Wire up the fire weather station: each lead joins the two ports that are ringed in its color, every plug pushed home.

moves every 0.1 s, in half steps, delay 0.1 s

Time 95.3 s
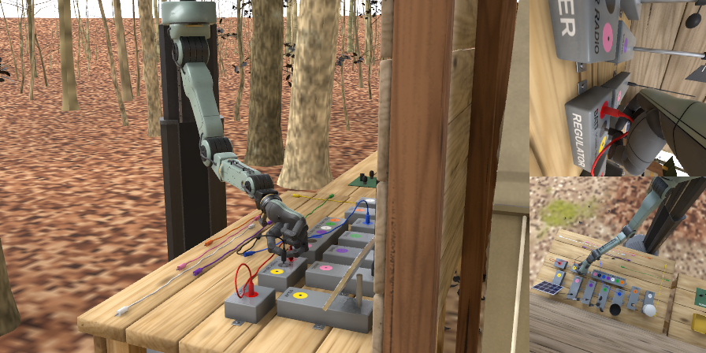C513 R511636609475552418596503473001t522540629i524566632m508554576r486552568e458589738

R500508500
R500506500
hold
Rt501507497i501492496
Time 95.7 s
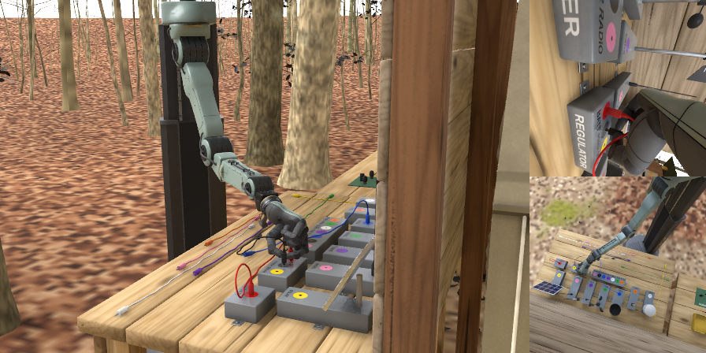C513 R511637609476552418596503473001t522540629i524566632m508554576r486552568e458588738

Rt502508496i502491495
Rt501509496i502490494
R498504500503500493500t502516492i503484490m500500502r500499501
R498506500508502485500t503524487i505477484
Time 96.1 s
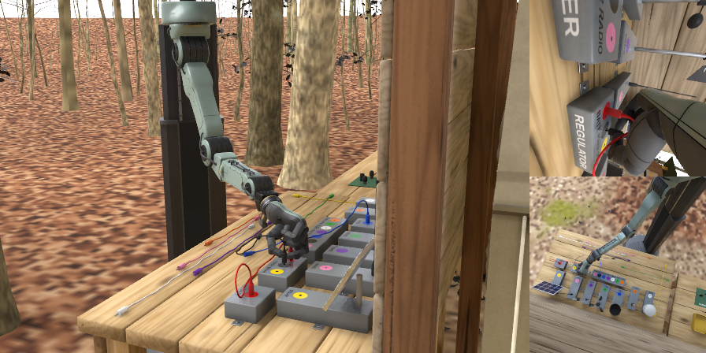C513 R511637609476553418596502473000t521540629i524566632m508554576r486552568e458588738

R496506501513502478500t504527484i505474481m500500501
R496508501514500475500i505474480m500500499
R496508501512500476500t506527484i506473479r500500499
R498510500513502478500
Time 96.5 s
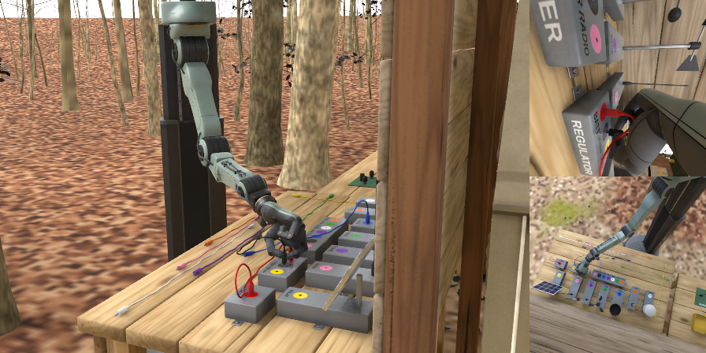C513 R511638609485562423595488472000t520542629i525567633m508554577r487551568e456588737

R500512500511502482500
R505514503
R507518505
R505522505
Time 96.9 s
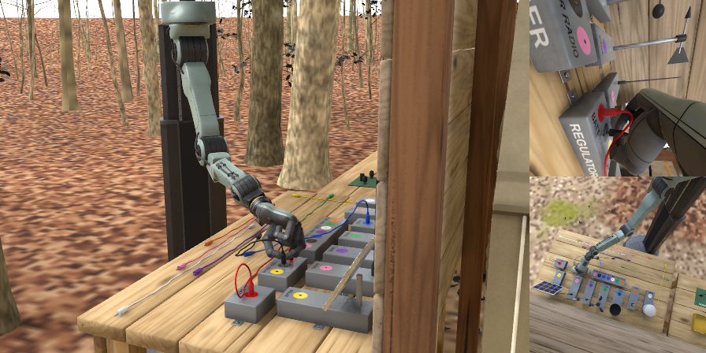C513 R510638609490567426593480470000t519542629i524567633m508554576r487551568e455588736

R505524503
R505530503
R505534503
R505534503
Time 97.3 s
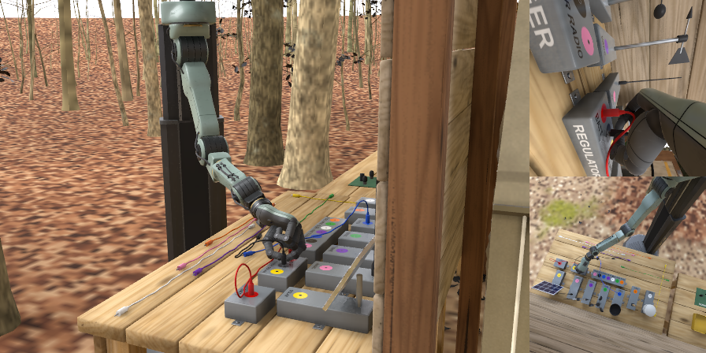C513 R510640609491567426593480470000t519542629i524567633m508554576r487551568e455588735

R503530504
R500524500
hold
hold
